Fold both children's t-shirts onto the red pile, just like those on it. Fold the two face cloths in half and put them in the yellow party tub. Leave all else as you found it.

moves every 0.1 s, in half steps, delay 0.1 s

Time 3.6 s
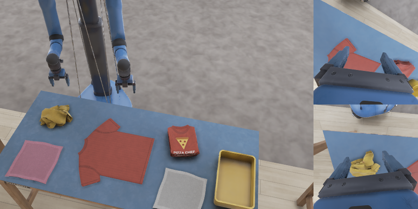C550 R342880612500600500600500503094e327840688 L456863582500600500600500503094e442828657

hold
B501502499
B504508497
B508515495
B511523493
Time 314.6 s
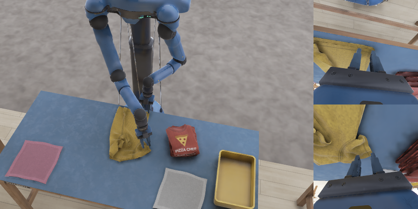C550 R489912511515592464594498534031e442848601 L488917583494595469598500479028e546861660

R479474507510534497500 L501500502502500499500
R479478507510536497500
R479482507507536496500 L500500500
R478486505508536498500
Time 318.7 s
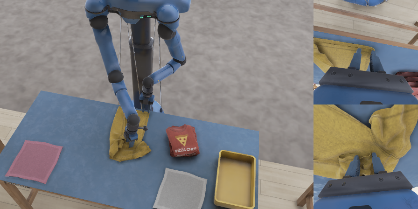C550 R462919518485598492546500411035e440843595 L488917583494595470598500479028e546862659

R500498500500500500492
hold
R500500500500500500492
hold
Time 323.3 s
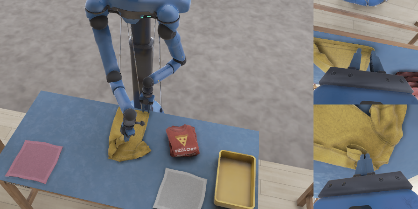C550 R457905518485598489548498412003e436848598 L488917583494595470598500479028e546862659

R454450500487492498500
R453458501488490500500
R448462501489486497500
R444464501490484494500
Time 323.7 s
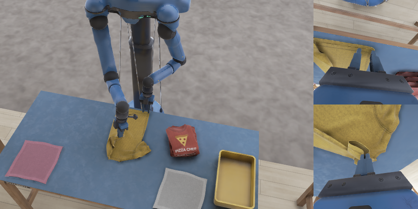C550 R447895518488597479554489417003e430854604 L488917583494595470598500479028e546862660

R439468501492484493500
R437472505493484492500
R435478506493484492500
R435484506493484492500
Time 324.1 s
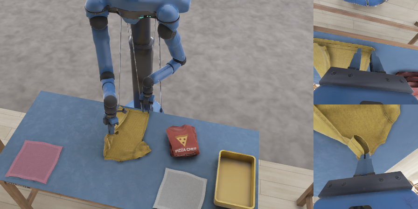C550 R434887518497596471563480425002e422858609 L488917583494595470598500479028e546862660

R435496506493484492500
R434506509496484493500
R433514511498484492500
R434520509500482491500
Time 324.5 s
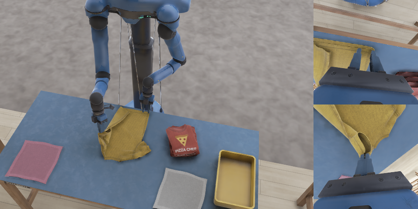C550 R419886520506594468571473435002e415860613 L488917583494595470598500479028e546862660

R439526509500482491500
R442530511497484490500
R448536513498486492500
R452540513498488492500
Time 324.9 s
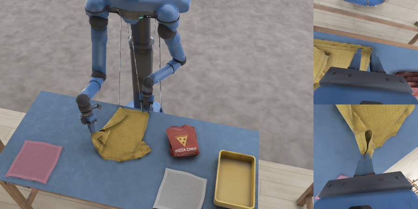C550 R405892522518593468576467445002e408861616 L488917583494595470598500479028e546862659

R458544511500490491500
R465546510499492494500
R474538507500494496500
R484526504500496496500
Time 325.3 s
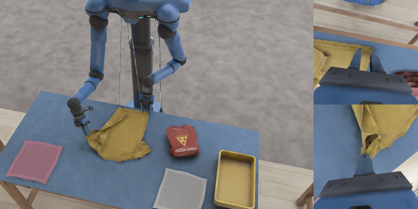C550 R396901524526592469578462451002e403862618 L488917583494595470598500479028e546862659

R492512502
hold
hold
hold
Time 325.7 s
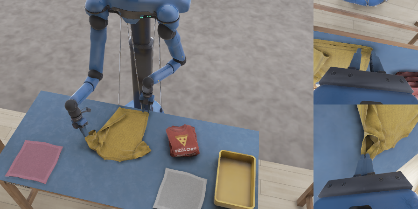C550 R394905525528591470578460453002e402862618 L488917583494595470598500479028e546862659

R500500500
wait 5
L497498499500502500503
R496502502 L489490497500506500500
R495506503 L477480495500512500500
R493508504 L466474491500520500500
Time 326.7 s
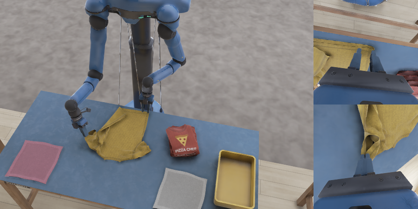C550 R393906525528591470578460453002e402862618 L486916583493595470597499475028e545862659

R491510505 L458472489500524500500
R489510506 L454478491502524499500
R491510505 L452486492502526499500
R492508502 L448492492502526499500
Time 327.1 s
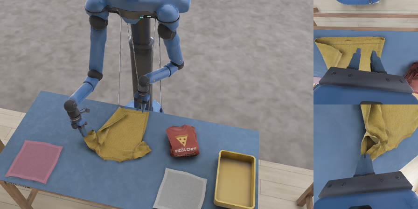C550 R391908526528591470578460453002e402862619 L476910581488595473591499458031e541865653

R492506502 L444494494501524497500
R490506503 L443494495503524496500
R491508505 L443496497504524498500
R493508504 L445496496502524499500
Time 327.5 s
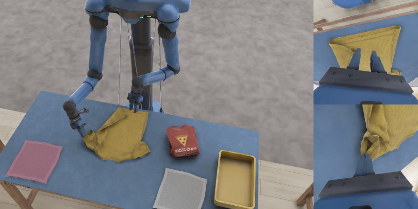C550 R389910527528591470579460453002e401862619 L464909579485596476581498442031e534868644

R493506504 L450498496502524499500
R493506504 L457506496504522498500
R493508504 L464514497504522500500
R493508504 L473518497503518501500
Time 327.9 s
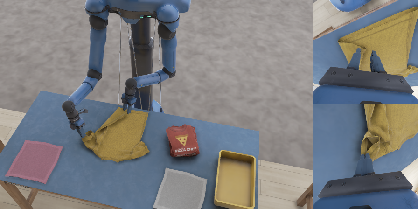C550 R388911527528591470578460453002e401862619 L453910578483597482569499428031e527870637

R495504503 L483518498503512501500
L493510499
L500502500500502500500
R500500500
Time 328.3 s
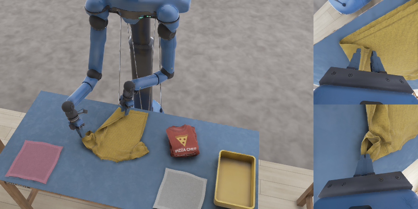C550 R387912528528591470578460453002e400862620 L450913578481597485564500423031e524870635

L500500500
hold
hold
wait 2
L494506497
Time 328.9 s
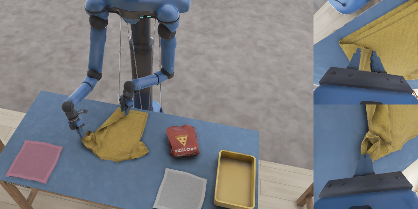C550 R387912528528591470578460453002e400862620 L450913578481597484563500423031e524870635

L490512494
L490514494
L494516497
L497518499
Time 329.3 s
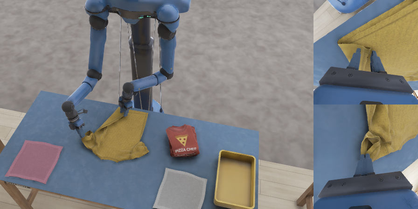C550 R387912528528591470578460453002e400862620 L448916577481597484564500423031e523870634

L500518500
hold
L501502502
hold
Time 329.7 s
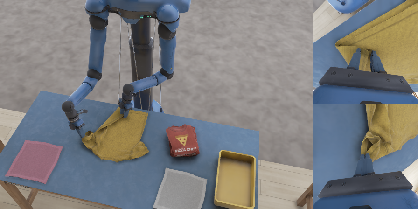C550 R387912528528591470578460453002e400862620 L448919577481597484564500423031e523870634

L500500500
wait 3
L500500500500500500492
hold
hold
L500498500500500500492
hold
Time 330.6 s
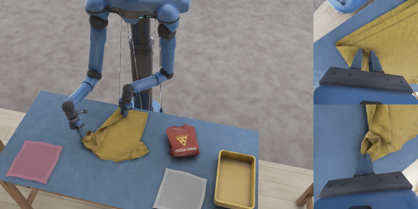C550 R387912528528591470578460453002e400862620 L448919577481597484564500423023e523870634

L500500500500500500493
hold
L500500500500500500496
hold
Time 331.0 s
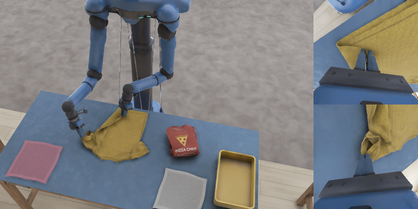C550 R387912528528591470578460453002e400862620 L448919577481597485564500423010e523870634

L500500500500500500497
hold
hold
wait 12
R505484497499500503500 L494488506499494503500
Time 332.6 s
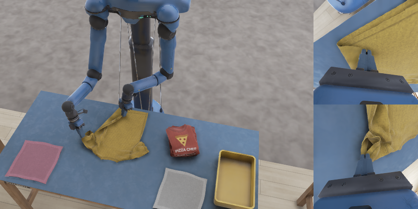C550 R387912528528591470578460453002e400862620 L448919577481597485564500423003e523870634

R511468496500502504500 L487476509500488504500
R522458495500504504500 L483470514501484506500
R530456493501506506500 L479468516502482508500
R536458491501508506500 L479472520502482508500
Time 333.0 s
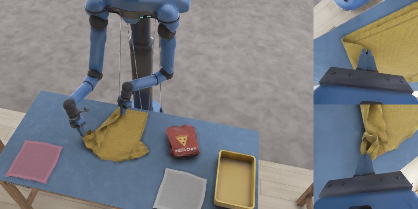C550 R389906527525592469579462451002e402863620 L446915578480596483569502428003e523870634

R542462489502510504500 L478478523503482510500
R548470487502512504500 L480484527504482511500
R554474486502512504500 L485486527505482513500
R555484488502512504500 L492492523505482513500
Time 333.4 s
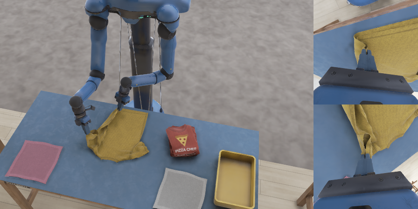C550 R398898524519593468576466445002e406863618 L441910584475595482578509439003e523870634

R555492488502512504500 L500496521507484512500
R557498487502514504500 L505498518507484512500
R559498486504514503500 L506500515507484512500
R557500487505514504500 L508502514507484512500
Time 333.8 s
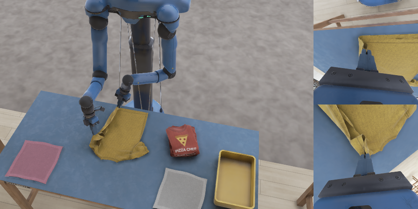C550 R411896522513594469571469437002e411862617 L441908588468593482584519450003e528870636

R555500488505514504500 L510504510507484512500
R555506488504514503500 L512506505505488513500
R555514488502512504500 L515510503506490511500
R553522489502512504500 L517512502506490511500
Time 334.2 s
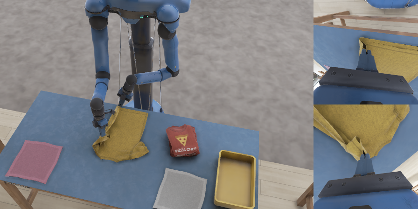C550 R423897519507595471564474428002e416861613 L443909590462591483587529461003e534869640

R550528491505512504500 L517514502506490511500
R544534492505510504500 L516516500507492512500
R539538492503510505500 L513516500507492512500
R531540494503510505500 L511516499506492511500
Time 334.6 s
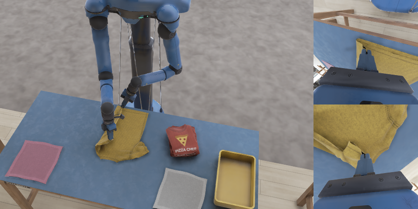C550 R435903517501596473559478422002e421859610 L446912591455588484587538468003e539867644

R523540496503510505500 L509514500505494509500
R517534498502506504500 L504512500504496507500
R511524499501504502500 L503508501
R504512500 L503504501501498502500
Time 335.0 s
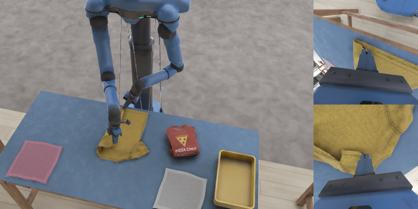C550 R440912516495597476554482418002e425857608 L448916590450585485585546474003e541866648

R500504500
L500500500
hold
hold
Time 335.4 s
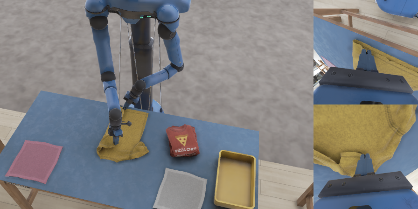C550 R441913516495597476553482417002e425857608 L449916590449585485585546475003e541866648

hold
R504502500503502501500 L500500500501502502500
R509504500 L502500499502502504500
R512506498501500502500 L501502497503500505500
R516508496500500504500 L501502497501500506500
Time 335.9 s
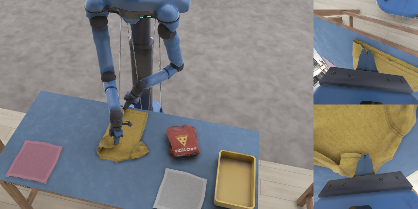C550 R442914516494597477553483417002e426856607 L449917590448584486584548475003e541866649

R517508498 L504502498501502506500
R515508499501502502500 L504502498503502505500
R511506499501502502500 L502500499502500504500
R506502499 L500500500
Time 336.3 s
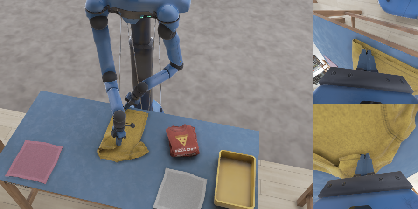C550 R445916515492597477553485416002e428855605 L449917590444582488582552475003e541865651

L500500500501500502500
hold
R500500500
hold
hold
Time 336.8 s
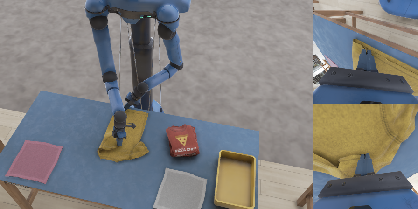C550 R446917515491597478553485416002e428854605 L449917590444582488581553475003e541865651

R500500500500500500526 L500500500500500500523
hold
hold
hold
hold
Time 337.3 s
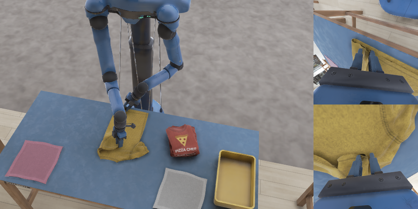C550 R446917515491597478553485416028e428854605 L449917590444582488581553475026e541865651

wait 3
R501496502 L503500501
R504476503500498500500 L517494498
R508456502499494498500 L531490494497500499500
R513452500498486496500 L541486491496500497500
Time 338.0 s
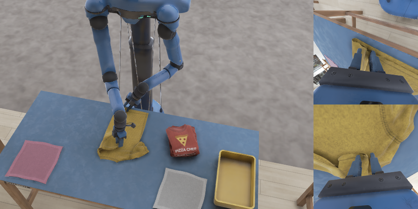C550 R446914515492597478553485417028e429855605 L451917589444582488581553475026e541865652

R516460500497476499500 L544484489496498493500
R518470499496470502500 L540484490496498489500
R520480498497466504500 L536484491495498487500
R520484498496464505500 L534484491494498485500
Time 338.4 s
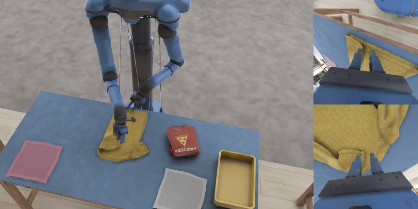C550 R450905515496597474566483427028e429855606 L460913587448584485584548474026e541863658

R521486497496464505500 L530486493494498485500
R524490498496464505500 L528488494495496487500
R524490498496464505500 L528490494497496486500
R524494498497464504500 L526492493496498484500
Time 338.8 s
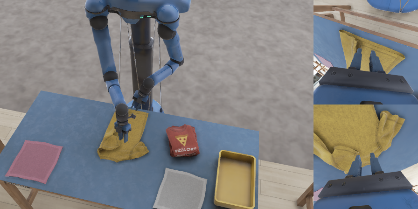C550 R455902515500596471584484449028e429856607 L467910586457588481589538474026e542863659

R526496497496466505500 L526494493494498485500
R526498497494466506500 L526496493495498487500
R527500499494464506500 L527498495497498486500
R527502499494464506500 L526500493497498486500
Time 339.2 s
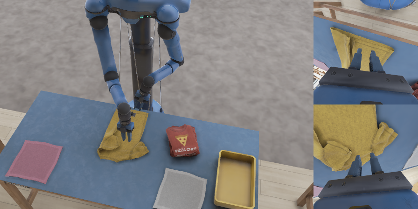C550 R460902514505595468596486474028e431856607 L473909584468592477593527475026e542863659

R529502498492466507500 L524500494495498487500
R530504497493466508500 L524502494495496487500
R530504497493466508500 L524504494497496486500
R531504499492466507500 L524504494497498486500
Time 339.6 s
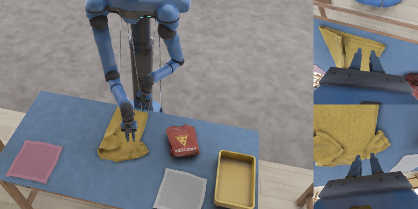C550 R467902514509593465600491501028e432856608 L479909583478594474596516476026e543863659

R533508498494466506500 L522504495495498487500
R531510499494466506500 L520506496495498487500
R529508498494470506500 L518506495496498489500
R521508497496478505500 L513506495498498492500
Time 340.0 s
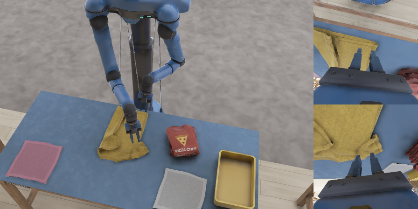C550 R474904513514592464596497528028e434855608 L484910581488595471597505477026e543863658

R515504499496484502500 L510506497499500494500
R509502500498492501500 L506502499500500496500
L501500502
hold
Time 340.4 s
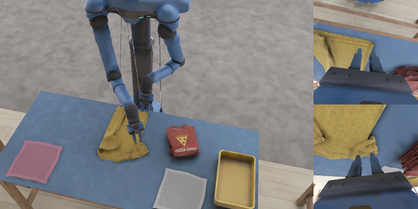C550 R477905513516592463592500540028e435855607 L486911581493595470598500478026e543863658

hold
R507506496500498500500 L500504500
R516516491500494500500 L503508501
R525522487500492500500 L504512503
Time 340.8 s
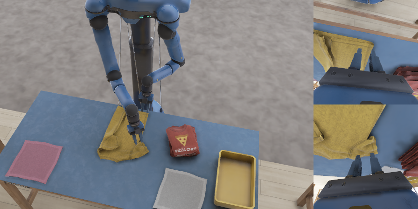C550 R478906513516592463591500541028e435854607 L486912581493595470598500478026e543863658

R530526484500492500500 L504516503
R530524484497492499500 L503516501
R525522487497492499500 L503514501
R519518489500494500500 L501510502
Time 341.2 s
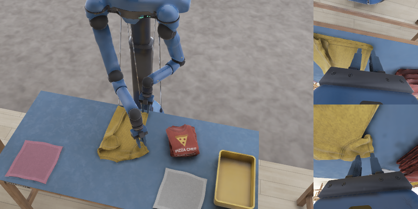C550 R484911509519591464589500546028e439850602 L487915581493595470598500478026e544862659

R514510492500496500500 L501506502
hold
R502502499
R500500500 L500500500
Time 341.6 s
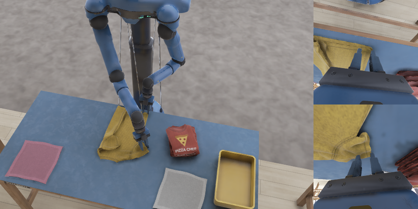C550 R487914507520591464587500549028e441847599 L487917581493595470598500478026e544862659

hold
R498502501
R499510498 L499504498500498500500
R498518496 L499510498
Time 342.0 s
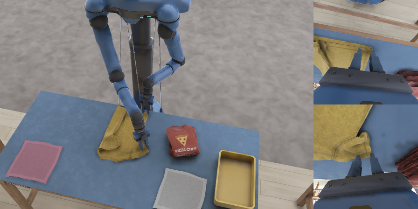C550 R487914507520591464587500549028e441847599 L487917581493595470598500478026e544862659

R498522496 L499512498
R498522496 L499510498
R498514496 L498502501
R499508498
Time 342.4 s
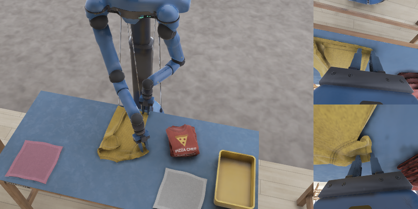C550 R487919507520591464587500549028e442845597 L487919581494595470598500479026e544863659

R500506500 L500502500
hold
R500506500 L501504497
L501504497
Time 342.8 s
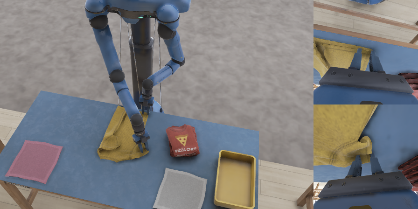C550 R487920506520591464587500549028e442844596 L487919581494595470598500479026e544863659

L499504498
L499502498
hold
R500508500 L501504497
hold
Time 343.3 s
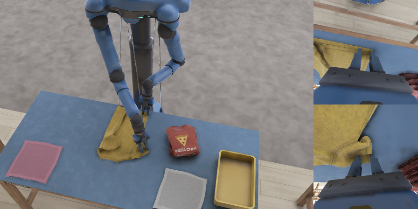C550 R487920506520591464587500549028e442844596 L487920581494595470598500479026e543863658

hold
R500508500502500499492 L499504498500500500492
hold
hold
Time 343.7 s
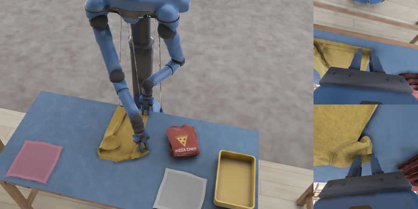C550 R487920506520591464587500549028e442844596 L487920581494595469598500479026e543863658

R500506500 L501504497500500500492
R501506502501500502492 L501504497500500500492
L502506499500500500494
R501508502502500499495 L502506499500500500496
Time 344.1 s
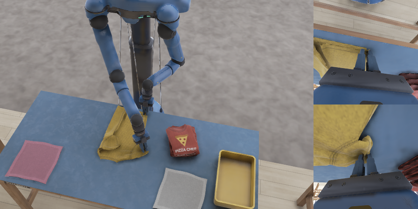C550 R487920506520591464587500549013e442844596 L487920580494595469598500479008e543863658

hold
R498508501500500500497 L500506500502500499497
hold
hold
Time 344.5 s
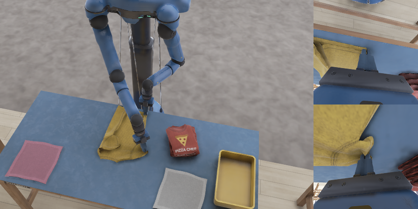C550 R487920506520591464587500549002e442844596 L487920581494595469598500479003e543863658

hold
R498508501503500501497
hold
hold
hold
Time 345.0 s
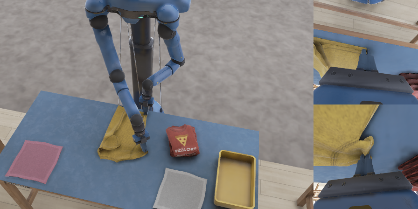C550 R487920506520591465587500549002e442843596 L487920581494595469598500479003e543863658

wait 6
R496494502502506495500 L500500500
R493482504503512489500 L497494499500500496500
R488468502505518484500 L496486500499498494500
R481458503506522478500 L492478502499498494500
